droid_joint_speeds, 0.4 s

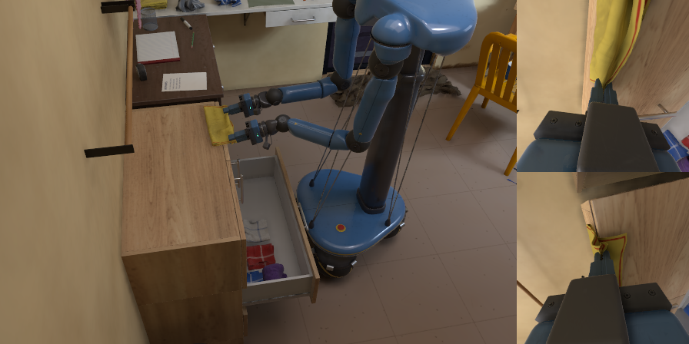R joints -7 -10 102 -23 -17 114, 586 -180 804, 97 0 -24, -24 0 -97, 3. L joints -35 0 92 -64 -38 -22, 586 9 806, 97 0 -24, -24 0 -97, 6. Torso joints 587. Base. Camera 755 1520 2124, -13 -70 -71, -98 18 1

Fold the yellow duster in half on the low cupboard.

[-0.02, 0.03, 0.04, 0.11, -0.21, -0.11, 0.60, 0.00, 0.00, 0.00, 0.00, 0.00, 0.00, 0.95, 0.000, 0.000, 0.000, 0.000]
